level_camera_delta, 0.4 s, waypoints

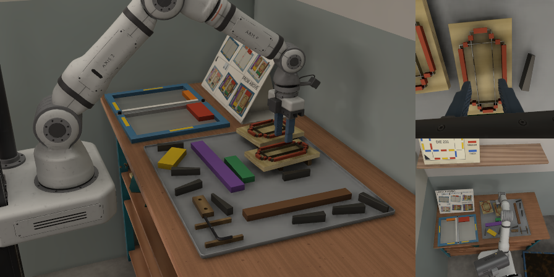R 210 597 1271, -1 100 0, 45 0 -89, 40. Base. Camera 692, 0 43 90, 100 1 0

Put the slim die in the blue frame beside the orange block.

R499542500500500500500
